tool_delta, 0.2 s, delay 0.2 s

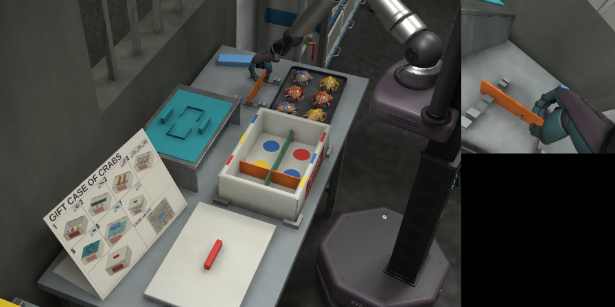R 120 1374 1895, 0 100 0, -92 0 39, 20, tips 15 30 124, 23 65 126, 7 65 125, -10 40 66, -21 39 60. Base. Camera 1429, 0 69 73, 100 0 0

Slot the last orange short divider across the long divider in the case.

R500500502500500500492t500504500i500495500m500495500r500500500l500500500
